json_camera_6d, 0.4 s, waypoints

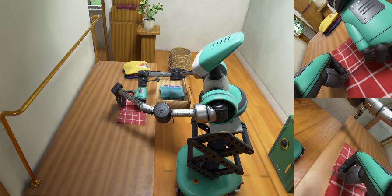R -26 55 1468, -3 80 60, -9 59 -80, 0, tips 14 39 125, 21 53 126, 5 52 127, -13 47 122, -28 49 110. L -163 42 1480, -2 81 58, -9 58 -81, 0, tips 16 -37 125, 21 -50 126, 4 -50 126, -12 -47 122, -27 -49 109. Base. Camera 1737, 2 -81 -59
{"right": {"position": [-0.026, 0.055, 1.468], "rotation": [0.995, 0.076, -0.057, -0.091, 0.593, -0.800], "gripper": 0.000, "thumb": [0.014, 0.039, 0.125], "index": [0.021, 0.053, 0.126], "middle": [0.005, 0.052, 0.127], "ring": [-0.013, 0.047, 0.122], "little": [-0.028, 0.049, 0.110]}, "left": {"position": [-0.163, 0.042, 1.480], "rotation": [0.995, 0.072, -0.062, -0.092, 0.581, -0.809], "gripper": 0.000, "thumb": [0.016, -0.037, 0.125], "index": [0.021, -0.050, 0.126], "middle": [0.004, -0.050, 0.126], "ring": [-0.012, -0.047, 0.122], "little": [-0.027, -0.049, 0.109]}, "base": [0.000, 0.000, 0.000]}

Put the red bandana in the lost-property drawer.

{"right": {"position": [-0.001, -0.071, 1.374], "rotation": [0.995, 0.076, -0.057, -0.091, 0.593, -0.800], "gripper": 0.000, "thumb": [0.018, 0.073, 0.110], "index": [0.020, 0.036, 0.118], "middle": [0.005, 0.040, 0.121], "ring": [-0.013, 0.047, 0.122], "little": [-0.028, 0.049, 0.109]}, "left": {"position": [-0.141, -0.084, 1.386], "rotation": [0.995, 0.073, -0.061, -0.093, 0.581, -0.809], "gripper": 0.000, "thumb": [0.019, -0.069, 0.110], "index": [0.019, -0.032, 0.118], "middle": [0.005, -0.041, 0.121], "ring": [-0.012, -0.048, 0.122], "little": [-0.028, -0.049, 0.109]}, "base": [0.000, 0.000, 0.000]}
